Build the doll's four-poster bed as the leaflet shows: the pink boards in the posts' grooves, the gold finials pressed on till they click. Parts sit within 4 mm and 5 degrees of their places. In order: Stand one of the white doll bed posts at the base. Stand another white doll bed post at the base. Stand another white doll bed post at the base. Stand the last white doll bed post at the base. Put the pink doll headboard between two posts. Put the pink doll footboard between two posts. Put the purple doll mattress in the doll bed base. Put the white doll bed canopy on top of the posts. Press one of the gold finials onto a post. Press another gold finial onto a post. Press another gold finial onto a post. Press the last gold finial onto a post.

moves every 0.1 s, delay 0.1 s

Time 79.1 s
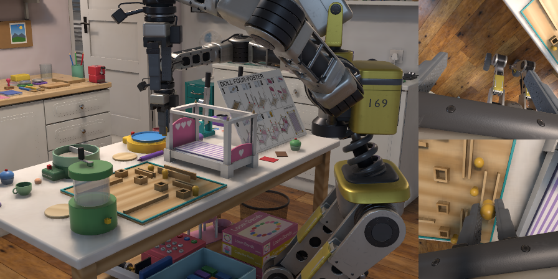C516 R466604659500600500529500596020e529543695 L476546528500600500511500599110e530510485

R515471541
R515472542
R515477543
R516484546
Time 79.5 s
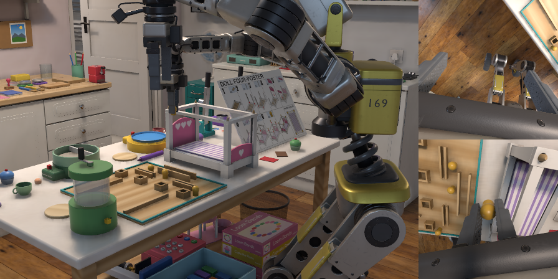C516 R472592677500600500529500596020e540540703 L476546528500600500511500599110e530510485

R517490548
R518493549
R517493549
R517494549
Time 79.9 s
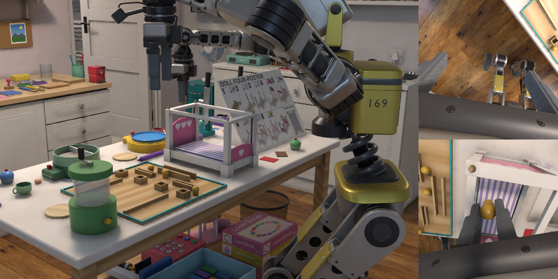C516 R479588698500600500529500596020e550541710 L476546528500600500511500599110e530510485

R517495547
R516497545e517498506
R513501537
R509507526
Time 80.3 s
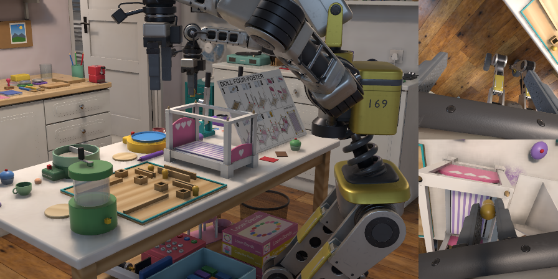C516 R487587719500600500529500596020e558541713 L476546528500600500511500599110e530511485

R505508514
R502505506
hold
hold
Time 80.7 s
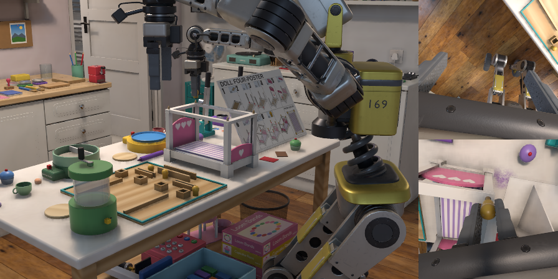C516 R487589721500600500529500596020e559542714 L476546528500600500511500599110e530511485

hold
R500502499
R500505499
R500508500
R500509500
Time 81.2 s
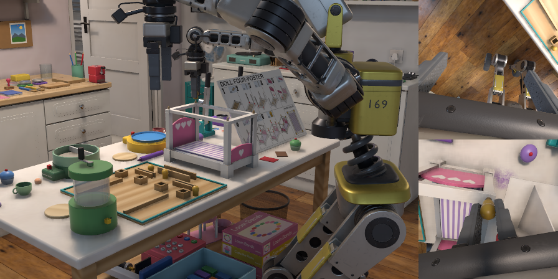C516 R487591721500600500529500596020e559542714 L476546528500600500511500599110e530511485

R500510500
R500509500
R500508500
R500508500
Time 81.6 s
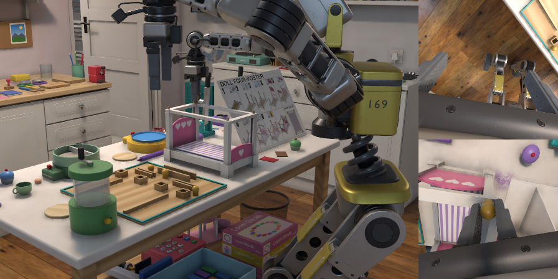C516 R487594721500600500529500596020e559543714 L476546528500600500511500599110e530511485

hold
R501507501499500499500
R501504501
R501502501
R500501500
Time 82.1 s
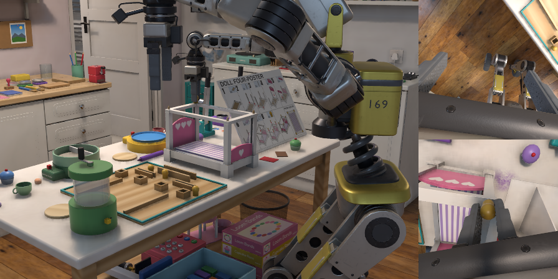C516 R487594721500600500529500596020e559543714 L476546528500600500511500599110e530511485

hold
hold
R501501500500500499522
hold
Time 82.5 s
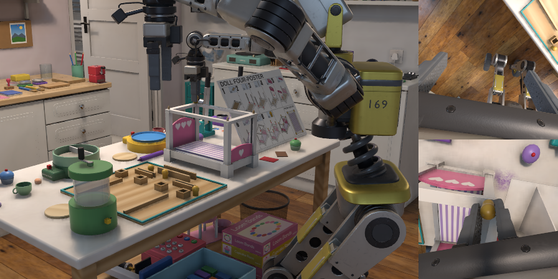C516 R487594721501600500529500596031e559543714 L476546528500600500511500599110e530511485

R500501500500500500500
hold
R500493499
R499482498500499500500
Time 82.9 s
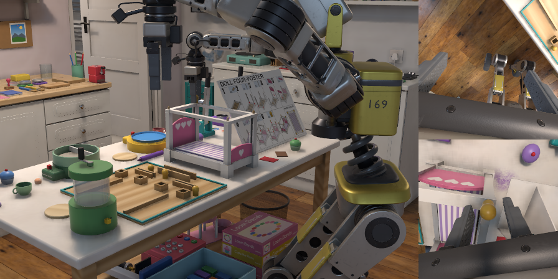C516 R487594721501600500529500596042e559543714 L476546528500600500511500599110e530511485

R497477492500497500500
R495480483500493500500
R493490473500488500500
R491499464500484500500
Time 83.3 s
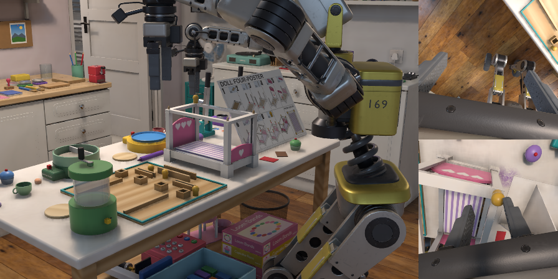C516 R486586714500600500519500598042e557541713 L476546528500600500511500599110e530511485

R489505460500483500500
R489507459500483500500
R489508458500482500500
R489508459499482500500
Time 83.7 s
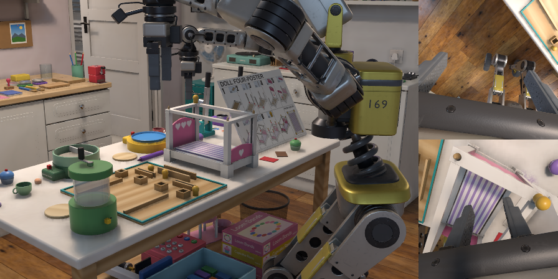C516 R480589694500600501490499599042e551541710 L476546528500600500511500599110e530511485

R489507459499482500500e482497491
R490507459500483500500e482496490
R489508458500483500500e480498488
R489510459500482500500e478500486
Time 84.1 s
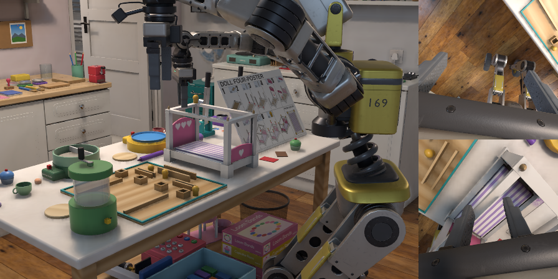C516 R476592676501600501464500593042e543540706 L476546528500600500511500599110e530510485

R489517461499483500500
R491528463499484500500
R491537466500486501500
R491541469500487501500
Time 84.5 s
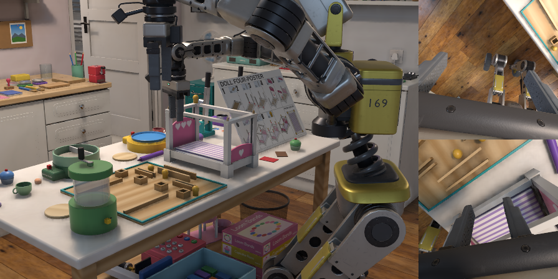C516 R472603662500600501446500584042e534543699 L476546528500600500511500599110e530510485

R492542470500487500500
R492542471500487500500
R492541472499488501500
R493539473499489501500
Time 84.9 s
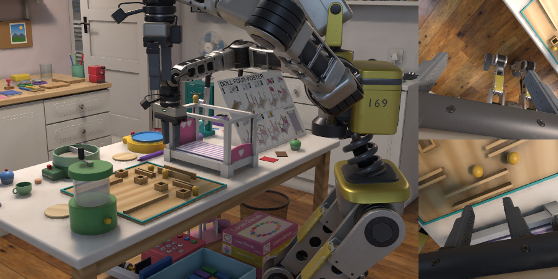C516 R469621649500600500431500572042e526551691 L476546528500600500511500599110e530510485

R494533477500490500500
R496524483500492500500
R497514490
R499505496500499501500
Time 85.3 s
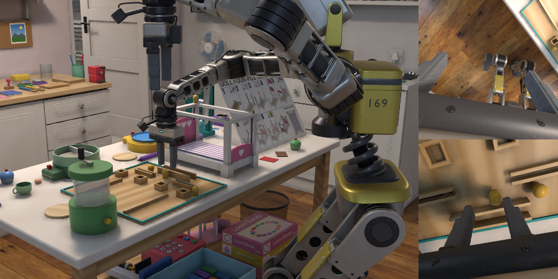C516 R467632642500600500423500564042e521557685 L476546528500600500511500599110e530510485

hold
hold
hold
hold
R496500507
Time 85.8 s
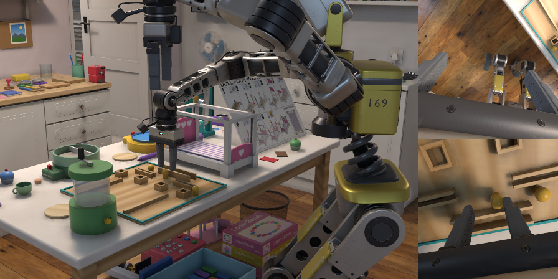C516 R467632642500600500423500564042e521557685 L476546528500600500511500599110e530510485

R493500512
R495500509
hold
R500500500
